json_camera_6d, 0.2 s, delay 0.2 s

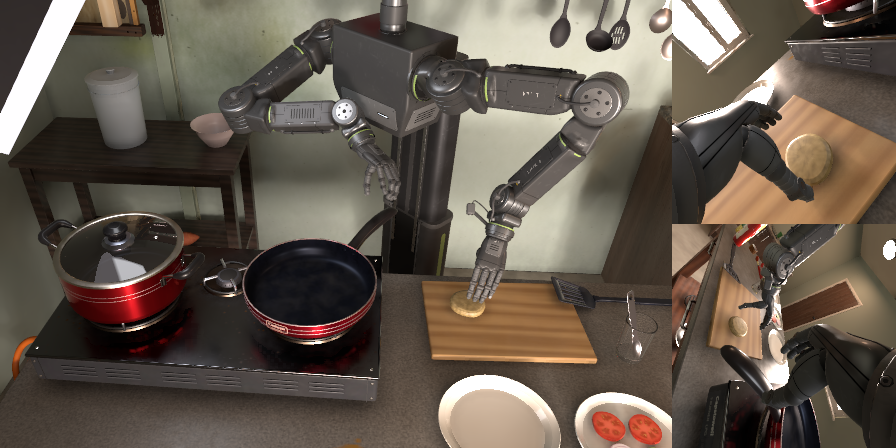R 104 -73 1346, -6 98 18, 80 16 -58, 58, tips 13 4 104, 18 74 106, 3 75 106, -10 75 102, -23 74 92. L 322 135 1329, -17 78 60, 32 -53 79, 81, tips 13 15 101, 18 -94 101, 3 -94 102, -11 -95 99, -24 -92 83. Camera 972, 0 -81 -58
{"right": {"position": [0.104, -0.073, 1.346], "rotation": [0.597, -0.113, 0.794, 0.800, 0.156, -0.579], "gripper": 0.058, "thumb": [0.013, 0.004, 0.104], "index": [0.018, 0.074, 0.106], "middle": [0.003, 0.075, 0.106], "ring": [-0.010, 0.075, 0.102], "little": [-0.023, 0.074, 0.092]}, "left": {"position": [0.322, 0.135, 1.329], "rotation": [-0.932, -0.326, 0.159, 0.319, -0.528, 0.787], "gripper": 0.081, "thumb": [0.013, 0.015, 0.101], "index": [0.018, -0.094, 0.101], "middle": [0.003, -0.094, 0.102], "ring": [-0.011, -0.095, 0.099], "little": [-0.024, -0.092, 0.083]}}

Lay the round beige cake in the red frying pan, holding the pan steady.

{"right": {"position": [0.103, -0.059, 1.349], "rotation": [0.597, -0.113, 0.794, 0.800, 0.156, -0.579], "gripper": 0.058, "thumb": [0.013, 0.004, 0.104], "index": [0.018, 0.074, 0.106], "middle": [0.003, 0.074, 0.105], "ring": [-0.010, 0.075, 0.102], "little": [-0.023, 0.076, 0.091]}, "left": {"position": [0.319, 0.144, 1.338], "rotation": [-0.932, -0.326, 0.159, 0.319, -0.528, 0.787], "gripper": 0.081, "thumb": [0.013, 0.016, 0.101], "index": [0.018, -0.095, 0.102], "middle": [0.003, -0.094, 0.103], "ring": [-0.011, -0.095, 0.099], "little": [-0.024, -0.092, 0.083]}}
